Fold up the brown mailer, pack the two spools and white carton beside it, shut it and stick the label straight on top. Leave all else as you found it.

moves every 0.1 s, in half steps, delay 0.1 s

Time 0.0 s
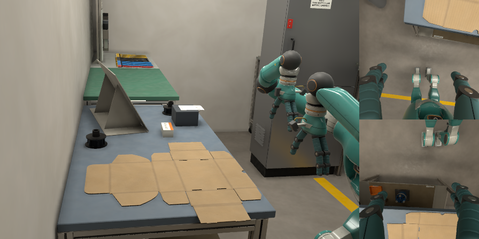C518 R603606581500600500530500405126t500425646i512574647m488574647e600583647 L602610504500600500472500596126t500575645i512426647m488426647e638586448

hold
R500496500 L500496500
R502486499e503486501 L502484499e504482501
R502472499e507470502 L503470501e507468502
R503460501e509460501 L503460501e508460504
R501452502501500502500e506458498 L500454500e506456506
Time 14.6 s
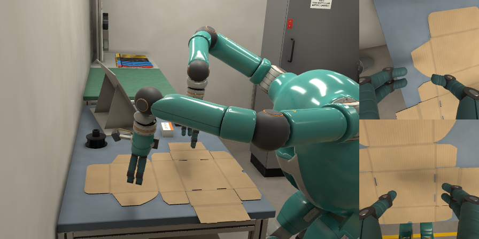C518 R515614544495600499481500598092t500445645i512554647m488554647e526534617 L475616480487597519509482598042t500530629i512471631m488471631e553568445

R501536485 L498514501499500498500
R504572472 L497526503499502498500
R504588465501502502500 L497532503499502498500
R504584465 L496530501
R504568480 L497530503499502498500
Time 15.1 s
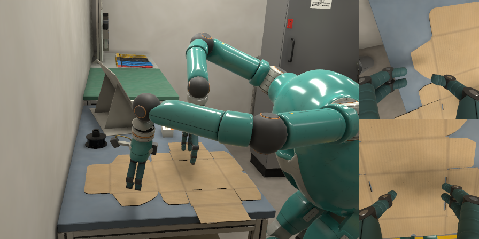C518 R516629538495600499482500598092t500445645i512554647m488554647e523540610 L474622480489598518510483598042t500530629i512471631m488471631e552570446

R501552496e492522482 L497530503
R498540501 L497530503499500498500
R498530501 L497528503499500498500
R498522501 L498518501
R499522503
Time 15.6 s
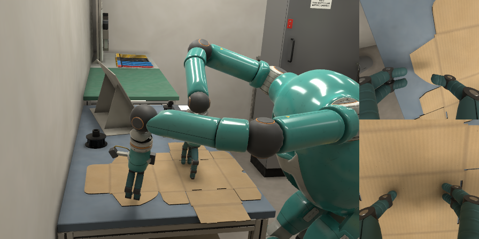C518 R516638536494600499482500598093t500445645i512554647m488556646e520546604 L474629481491598518511483598042t500530629i512471631m488471631e551574448

hold
Rm500497502
hold
Rt500498501m500496502
Rm500495502 L496500501
Rt500498501
Rm500494502 L496502499
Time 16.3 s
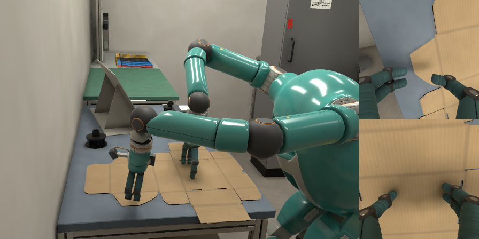C518 R516638536495600499482500598093t500445645i512554647m488556646e520546604 L474629481490598518510483598042t500530629i512471631m488471631e551575448

hold
hold
Rm500493502
Rt500498500 L497508499499500498500
L496520499500500494500
Rm500493501 L496532499500500487500
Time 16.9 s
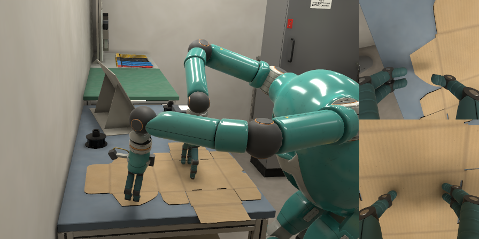C518 R516638536495600499482500598093t500445646i512554647m488556646e520546604 L473630481491598518510483598042t500530629i512471631m488471631e550575448

Rt500498500m500492501 L494538500498500482500
L494536502498500486500
L497530503
Rm500492502 L497522505499500498500
L494512514
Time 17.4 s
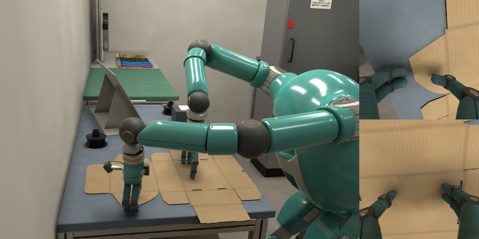C518 R516638536495600499482500598093t500444645i512554647m488555646e520546604 L473639482501599517509483598042t500530629i512471631m488471631e546579457

L495504523501500502500
Rm500491502 L495504523502502506500
Rt500499501 L496502514503500516500
L497498511503500530500i500503500
L501494508505502541500
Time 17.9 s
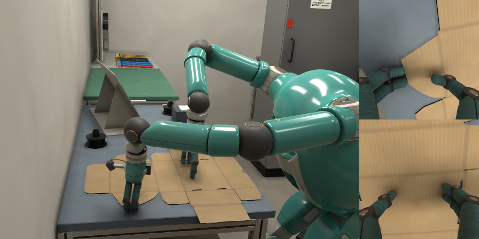C518 R516638536494600499483500598093t500444645i512554647m488556646e520546604 L472639485493598517509484598044t500530629i512467631m488471631e547580455

Rm500490503 L502492506508500544500i500506499
Rm500490502 L498490507510484539500i500508498
Rm500489502 L493492511511458528500i500509498
L490496509512442517500i500509497
L489498506509440510500
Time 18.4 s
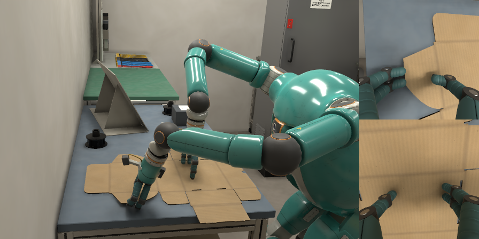C518 R516638536494600499483500598093t500444646i512554647m488556647e520546604 L471637486458590516494480598045t500530629i512469632m488468631e559580437

Rt500499500m500489502 L490496503513448508500i500507497m500504499
L494488500525458511500i500499500
Rm500489502 L496482501535470512500i500497501m500508498
L497476505540484513500i500496502m500510498
Rm500488502 L499478509543496509500m500511497
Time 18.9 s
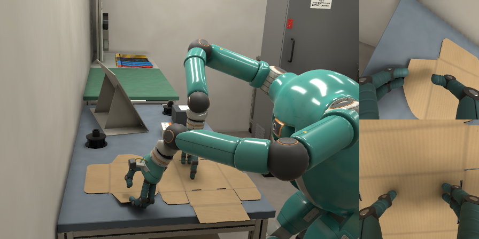C518 R516638536495600499483500598093t500444646i512554647m488555647e520546604 L469634484446583515461459582044t500530629i512473630m488465632e562581434

L498480513546502506500m500512497
Rt500499500 L497482518544512507500i500499500m500513496
Rt500501500 L497486511536520507500m500510497
Rm500487502 L494494514527532500500m500510498
Rt500502500m500487501 L490506516518542484500
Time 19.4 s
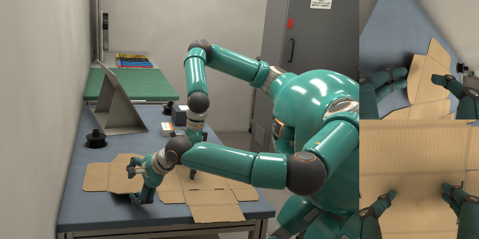C518 R516638536494600500483499599095t500443645i512554647m488555647e520546604 L470629487446569548471431566041t500530629i512471631m488472629e570586428

L490510522511550475500m500505500
L494508533505554475500m500503501
Rt500503501 L500506540500550479500m500501502
L503506541489530487500m500500502
Rt500503501 L503510541479510494500m500500502
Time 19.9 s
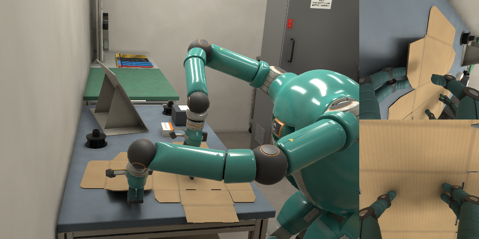C518 R516638536494600500483499599092t500444645i512554647m488552646e520546604 L470631494486573567487432572040t500530630i512471631m488475629e554590444

Rm500491502 L499516536469502495500m500499502
Rm500492502 L496518535464500493500
Rt500502501m500492502 L494516533462500491500m500500501
Rm500493502 L495514523467498494500
Rm500494502 L497500511489498497500
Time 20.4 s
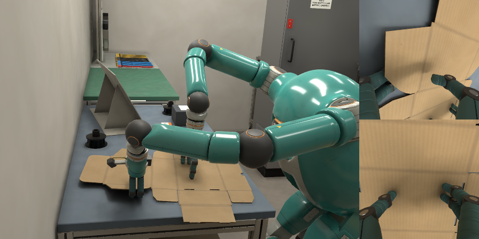C518 R516638536494600500483499599091t500444645i512554647m488551646e520546604 L471635501491589545486455588042t500530629i512470631m488471632e548584454

L499486503509500501500
Rm500495502 L499478496520500504500m500502499
Rt500502500m500495502 L499476496525500507500
Rm500496502 L501476496527500506500m500502498
L501476497528502504500
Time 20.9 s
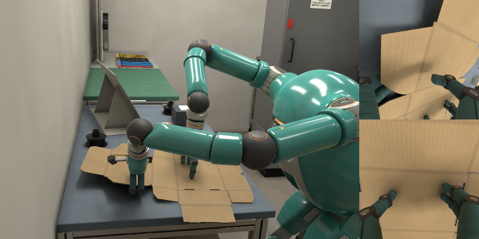C518 R516638536494600499483500599091t500445646i512554647m488552647e520546604 L471631502489584552486446583043t500530629i512470631m488470632e549584452

Rm500496502 L501476497528502504500
Rm500497502 L503474497527502506500m500503498
L510468497528506510500m500504497
Rm500498502 L514462498530512514500
L519456500522518522500
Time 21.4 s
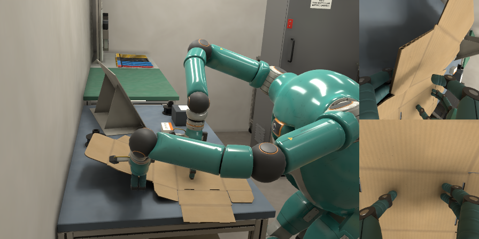C518 R516638535494600500483499599091t500445645i512554647m488552647e520546603 L473623502486566574494425566043t500530629i512470631m488469631e554589445

L524452503513520527500
Rt500500501m500499501 L533448506507522529500m500505498
L542448507502522533500m500506498
L549450508500522534500
Rm500500501 L556452510498524532500m500507498
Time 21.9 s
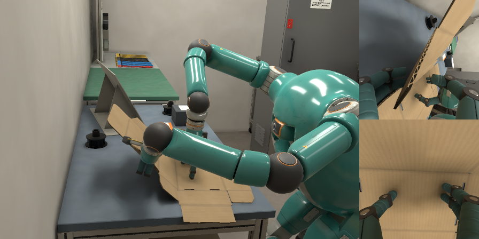C518 R516638535494600499483500599090t500446646i512554647m488552647e520546604 L482609503485555582528423557043t500530629i512470631m488469630e561591436

L560454510497522530500
Rt500499500 L557460509498520528500
Rm500501501 L535478506499512517500
L509494501499504504500
L498502501m500504499
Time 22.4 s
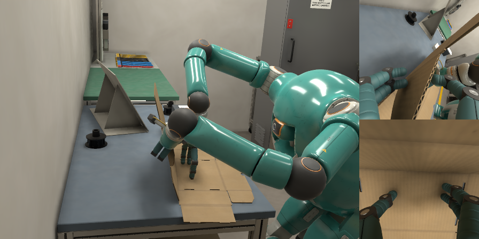C518 R516638535494600499483500599090t500446646i512554647m488553647e520546604 L495600505485553583554434552042t500530629i512470631m488472630e570589428

Rm500502501 Lm500503500
Rt500498500 L494508500501498496500
L470526497501490483500m500502500
Rt500498500m500503501 L448546494501482470500m500501500
Rt500498499 L441556492500478466500m500499501
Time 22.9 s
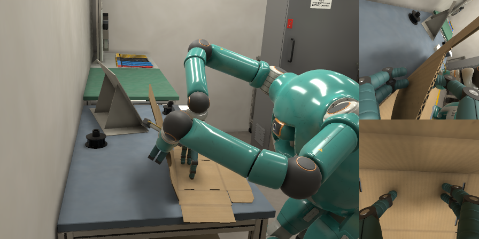C518 R516638535494600499483500599090t500446646i512554647m488553647e520546604 L491603504486554583545429554041t500530630i512471631m488474630e568590429

L443558493498478467500
Rm500504500 L452556494498476467500m500498501
R502518508t500497500 L460556494496476468500
R502492508 L465556494494476468500m500498500
R506466511497506499500m500505501 L467550496495478470500
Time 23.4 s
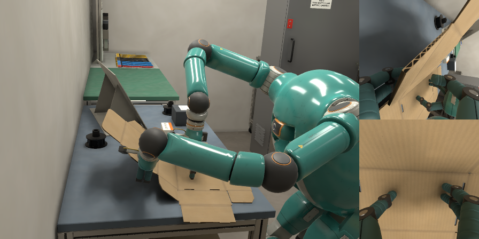C518 R516638536494600500483499598092t500444645i512554647m488553647e520546603 L478618503487560579510421561042t500530630i512471631m488472631e559592439

R509452529496528499500t500500501m500501500 L480528498496486482500
R515462552497548499500t500502501m500499500
R514474563497556499500m500498500e518468557
R511480566497558499500t500502500e519474559
R505486568497560497500m500499500e518484563
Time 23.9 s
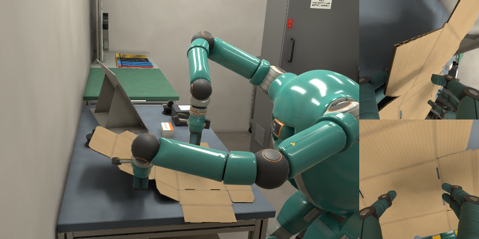C518 R518629547495600500518501598093t500444646i512554647m488555647e524539614 L474624502487563577496422563042t500530629i512471631m488471631e556592443

R499494570499560496500e519486561
R497502570499558496500
R495504569499558498500
R493504569499558498500
R493504569499558498500
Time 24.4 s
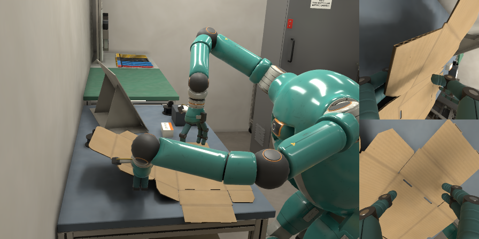C518 R518628565497600500564501577092t500445646i512554647m488555647e529536632 L474623502487563577496422563042t500530629i512471631m488471631e556592443

R493506569497558499500
R493506569497558499500
R493506569499558496500e533506557
R492506561499552496500
R496504535499532498500
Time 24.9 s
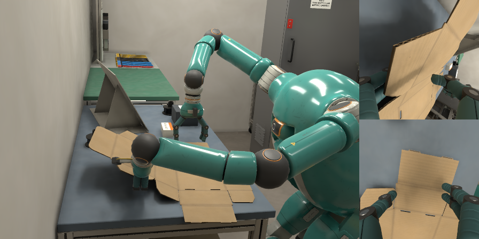C518 R516629586500600500597500526092t500445646i512554647m488555647e538539650 L474623502487563577496422563042t500530629i512471631m488471631e556592443

R500502513
hold
hold
hold
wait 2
L503500501
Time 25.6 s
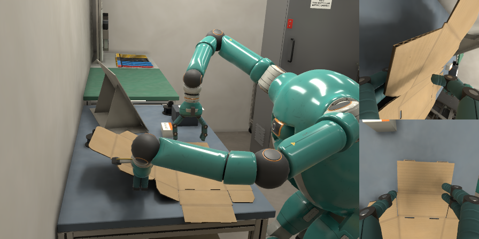C518 R515629589500600500598500517092t500445646i512554647m488555647e540540653 L474623502487563577496422563042t500530629i512471631m488471631e556592443

hold
hold
R502506499500502500500
R512534505500510500500
R521560508500516500500
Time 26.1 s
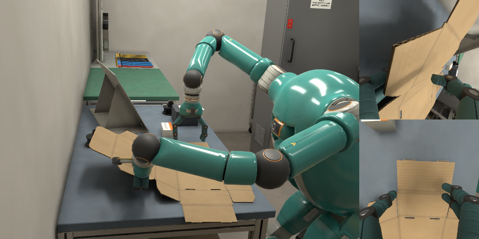C518 R516630589500600500599500516092t500445646i512554647m488555647e540540653 L475623503487563577496422563042t500530629i512471631m488471631e556592443

R514556506500512500500
R505538503 L498498501501502502500
R503528501501502502500 L499484509506512513500
R503532501 L496466520509524522500
Rm500498501 L497460522511530528500
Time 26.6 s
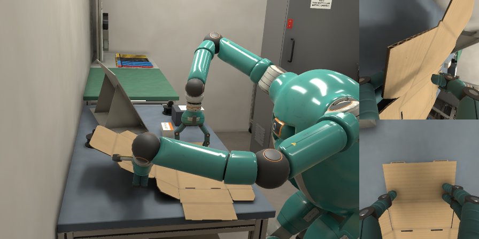C518 R518638590501600500600499509093t500445645i512554646m488555646e538543653 L475621504488560579505421561042t500530629i512471631m488470631e556592444

L500456521514530529500
L514456512510528532500m500501500
L529452505509524535500
L535452499508522537500
Ri500499502 L539452498508520537500
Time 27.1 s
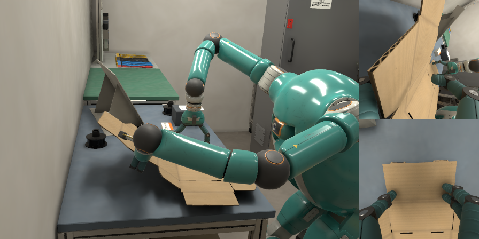C518 R518638590501600500600499509093t500445645i512554646m488555646e538543652 L480608507493549587544423547043t500530629i512471631m488470631e556592444

Rm500497502 L546452500508520537500
L557456501508520537500m500502499
L563462501506518538500
Rm500497502 L566468502504518539500
L570476503502518539500m500503499
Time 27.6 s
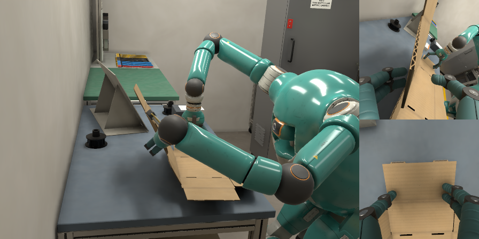C518 R518638590501600500600499510093t500444645i512554646m488555646e537543652 L495596507492541591576444532043t500530629i512471631m488470631e566595433

Rt500501501 L573488504502518539500e555510461
Re493504492 L575506503500518538500e558516465
Rm500496502 L576524503497518537500m500504498
L573538504496516535500
L567548506496516533500m500504499
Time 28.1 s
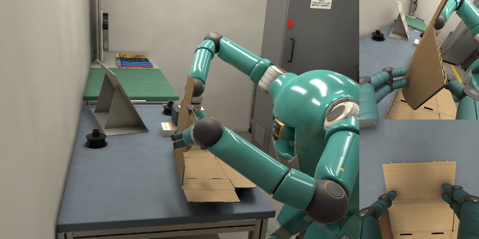C518 R518638590501600500600499510093t500444645i512554646m488555646e538542652 L516597508492538592595477518043t500530629i512471631m488470630e582600423

Rt500501501i500500502 L563556505493516532500
L556560503493514530500
L551566501491514526500
L544570501492512521500m500501500
L536576501492512521500
